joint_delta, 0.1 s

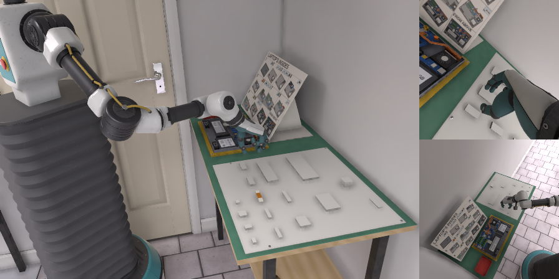R joints -3 51 85 32 -51 32, 425 -578 67, 0 1 -100, 88 -48 0, 35, tips 15 22 124, 24 72 126, 6 72 125, -10 41 66, -21 39 60. Torso joints 436. Base. Camera -375 -1219 642, 61 65 -46, 70 -71 -7

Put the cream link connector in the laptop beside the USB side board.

R489513493513519497501t500500500i499500500m500500500r500499500l500500500 B500500500
